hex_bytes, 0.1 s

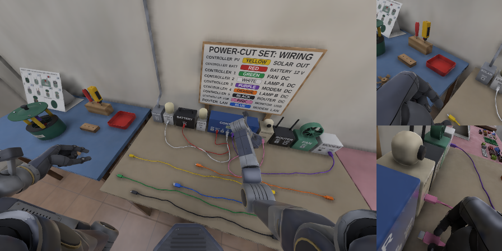R 383 630 470, 11 93 34, 95 1 -32, 6, tips 16 32 124, 16 59 125, 7 45 62, -10 43 56, -22 42 51. L -382 411 247, 56 70 45, 62 0 -78, 12, tips 15 -28 125, 15 -66 125, 6 -44 75, -10 -40 66, -22 -39 59. Base. Head 0 46. Camera 673, 0 72 70, 100 0 0

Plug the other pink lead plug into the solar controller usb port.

82B7FD8118087E37D0FFF800800800800800800800800800800800800800800800800800800800800800E0B800800800800800800800800800800800800800800800800800800800800
